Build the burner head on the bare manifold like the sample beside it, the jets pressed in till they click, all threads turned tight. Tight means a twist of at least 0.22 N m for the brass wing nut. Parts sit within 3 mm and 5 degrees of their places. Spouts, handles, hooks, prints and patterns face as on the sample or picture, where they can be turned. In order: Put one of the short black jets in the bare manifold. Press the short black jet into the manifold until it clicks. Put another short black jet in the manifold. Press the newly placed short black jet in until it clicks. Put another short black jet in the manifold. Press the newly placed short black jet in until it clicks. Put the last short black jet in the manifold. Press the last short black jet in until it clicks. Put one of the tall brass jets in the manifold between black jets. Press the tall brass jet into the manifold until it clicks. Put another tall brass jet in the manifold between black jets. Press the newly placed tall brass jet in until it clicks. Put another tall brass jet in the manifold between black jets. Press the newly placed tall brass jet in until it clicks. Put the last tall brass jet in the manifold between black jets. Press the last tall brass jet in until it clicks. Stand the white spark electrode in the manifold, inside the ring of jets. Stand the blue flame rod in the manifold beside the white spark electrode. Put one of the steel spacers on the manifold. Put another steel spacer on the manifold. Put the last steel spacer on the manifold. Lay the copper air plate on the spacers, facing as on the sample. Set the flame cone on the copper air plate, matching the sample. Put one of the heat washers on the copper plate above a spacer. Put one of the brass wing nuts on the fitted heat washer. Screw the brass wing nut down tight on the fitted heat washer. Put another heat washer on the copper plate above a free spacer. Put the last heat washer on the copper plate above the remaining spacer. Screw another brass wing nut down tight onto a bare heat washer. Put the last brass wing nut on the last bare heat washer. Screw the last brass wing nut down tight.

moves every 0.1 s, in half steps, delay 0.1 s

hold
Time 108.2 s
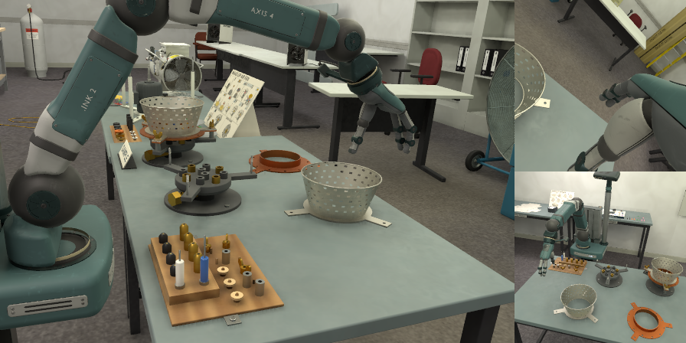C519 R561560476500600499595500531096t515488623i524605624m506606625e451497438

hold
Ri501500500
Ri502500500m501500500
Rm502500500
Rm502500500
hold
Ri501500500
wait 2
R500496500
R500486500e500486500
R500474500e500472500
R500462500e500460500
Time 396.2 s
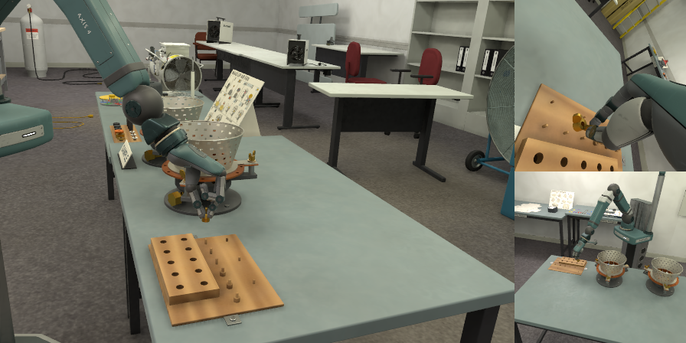C519 R475586459506598480600493498000t515538624i517552625m506544568e387469481

R474410559500490500500
R469420573501486502500m500500497
R466432585500484503500
R463442592501482502500
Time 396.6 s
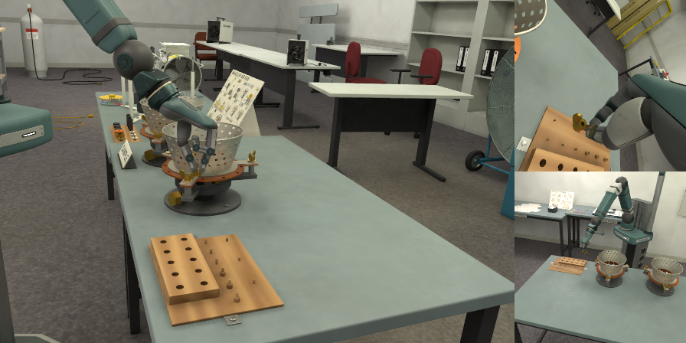C519 R469569474508598480600494507000t515538624i517552625m506544564e372459489

R460454597500480500500m500501498
R458464601500478500500
R458472605501478502500
R458476608501476502500
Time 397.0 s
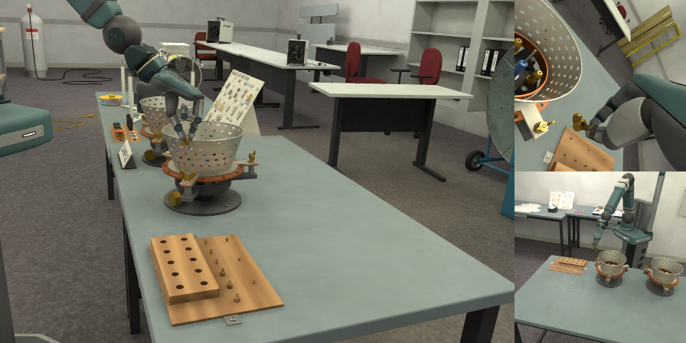C519 R460560494511598481597493523000t515538624i517552625m506545563e359453495

R458480608501474502500
R456484609501474502500
R456488612501472502500
R456490612501472502500
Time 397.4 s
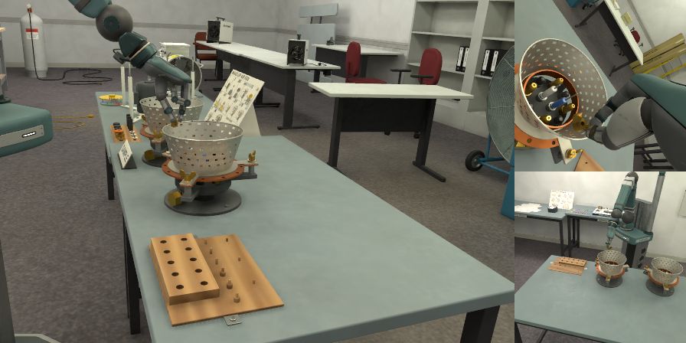C519 R451556516514598483591494541000t515538624i517552625m506545562e350451498

R459498612501472502500
R461508613500472500500
R465528608500472500500
R471548599501476502500
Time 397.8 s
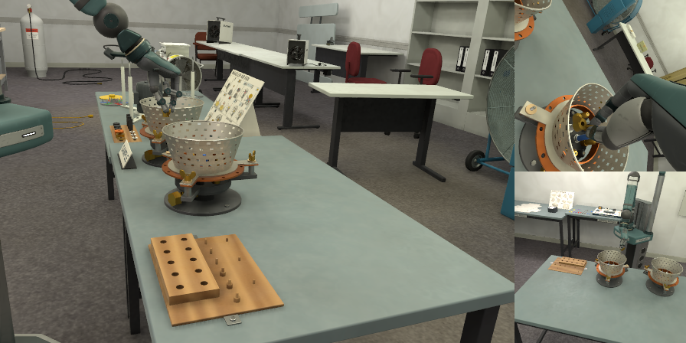C519 R443558538517598486581495558000t515538624i517552625m506545562e349451501

R488572571501484502500
R501588542
R509582516
R510560500
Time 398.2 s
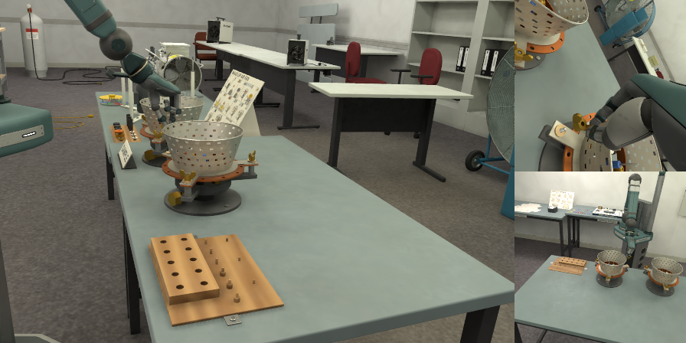C519 R442574547517598487577495564000t515538624i517552625m506545562e362455509

R506532498502502499500
R502510499
hold
hold
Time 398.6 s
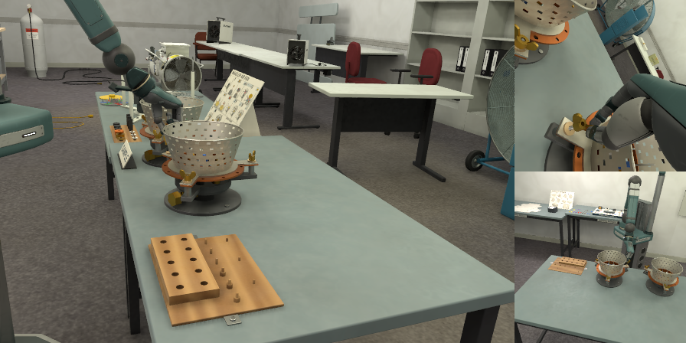C519 R443578547517598487577494563000t515538624i517552625m506545562e366457510

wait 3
R502502499502502499500
R503506498503504498500
R503508498505506496500
R503506498505504496500
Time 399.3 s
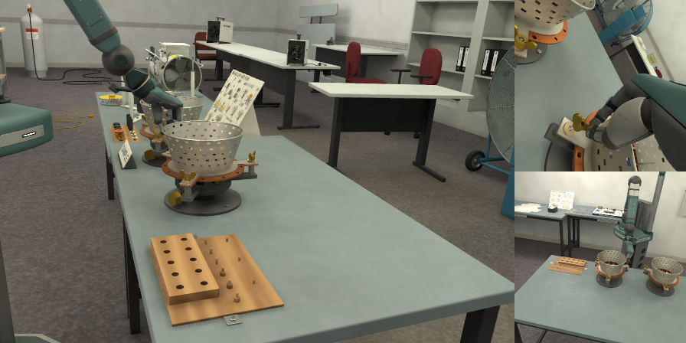C519 R444579546518598489578493562000t515538624i517552625m506545562e367458510

R502506499
R500508500
R500510500
R500510500
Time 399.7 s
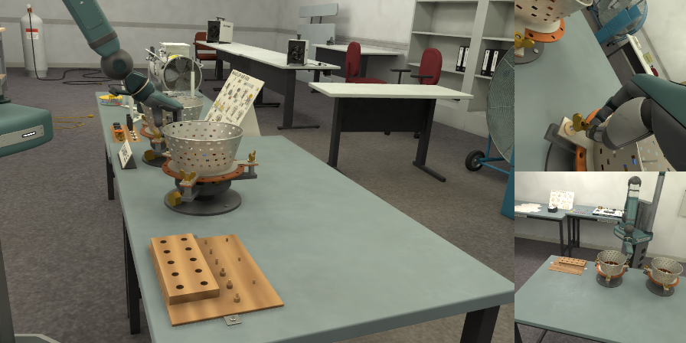C519 R444581546519598490579491560000t515538624i517552625m506545562e369458511

R500510500t502510497i501491497
hold
R499502498
hold
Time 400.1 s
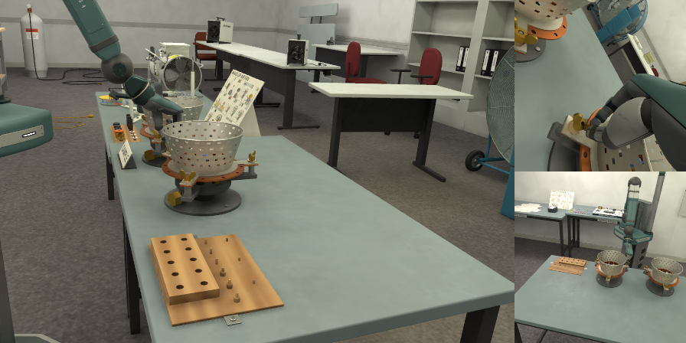C519 R444582546519598490579491560000t516538624i517552626m506545562e370459511

R500500500
Rt502509497i501491497
Rt501504499i501496499
R500502500t500499500i500501500
R499504498503502500500t500497500i500503500
R496504498504504499500t500496500i499505500
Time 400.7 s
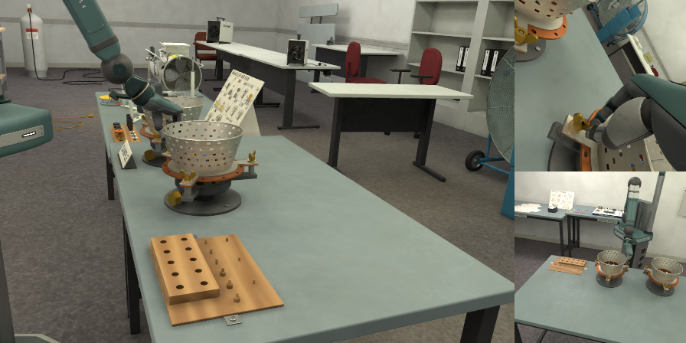C519 R444583546519598491579490560000t515537624i517554626m506545562e370459511

R495504496504504499500t500487500i499515499m500500502
R494504495503504500500t500483500i499522499m500499507
R491504487503506500500t500487500i499516499m500500506
R486506478t500493500i500508500m500499507
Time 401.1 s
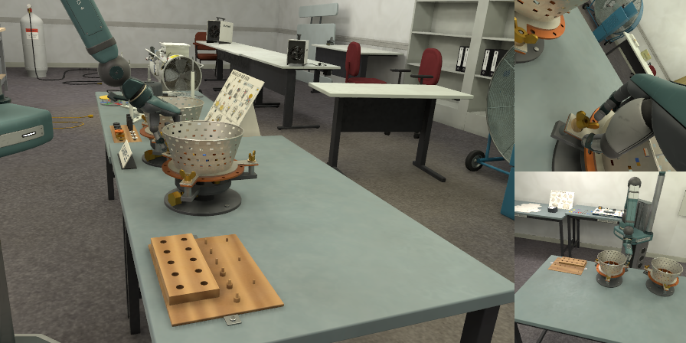C519 R442584545519598493581489557022t515521624i515574625m506544568e370459511

R478508474500504500500m500500505
R468510477m500500504
R455508493500498500500i500499500m500500503
R449504515500492500500
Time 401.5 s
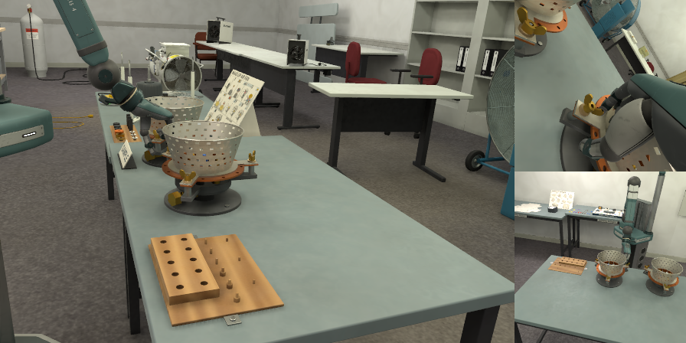C519 R436585541519598493582488556027t515519624i515579625m506544573e368458510

R466502535498488501500i500495500
R490502554498486501500i502495500
R519502553
R543504528500498500500i501502501
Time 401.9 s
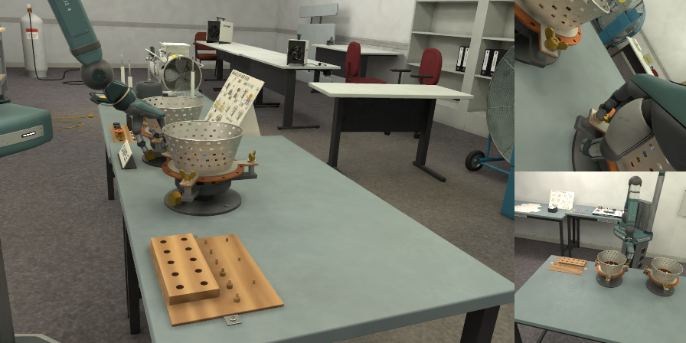C519 R434586548520598494578488561023t515519624i515571625m506543574e368458513

R546502491500506500500i501503501
R536500464500512500500i500504501
R507498452500512500500i500505500
R476500451500510500500i499503500
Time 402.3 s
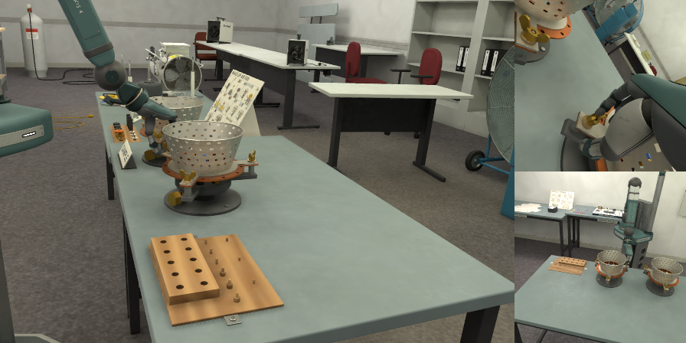C519 R440586543519598493582489556026t515519624i516576626m506544574e371459511

R454500472500502500500
R446500498500494500500i499497499
R460500527500488500500i500495499
R483502547500486500500i501494499
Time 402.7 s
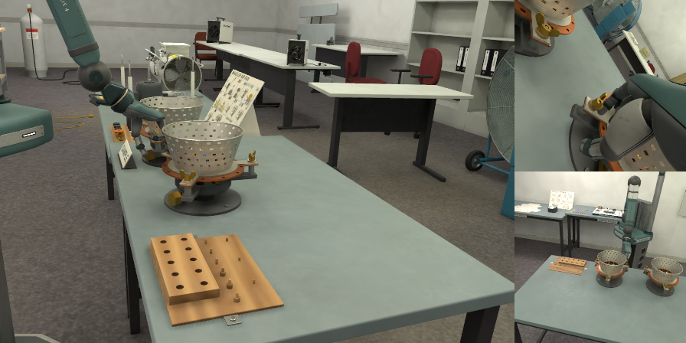C519 R431586542519598493581488558027t515519624i514578625m506544574e366457510

R512502551i501495500
R541502539i501498500
R553502511498504501500
R546500478500510500500i500502501
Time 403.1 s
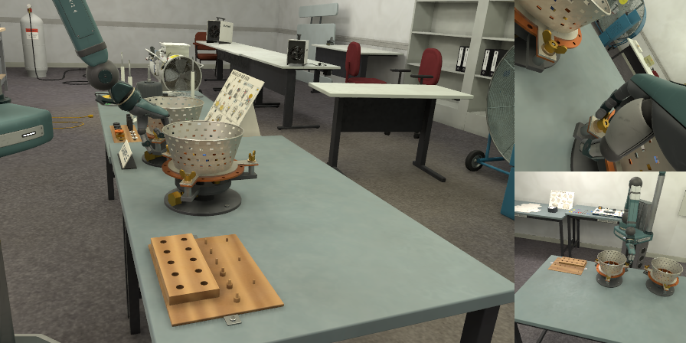C519 R437586549519598493579489560023t515519624i516570624m506544574e370459513

R521500457500512500500i500504501
R494500448500510500500i499504501
R465500459i499502500
R447500482500498500500
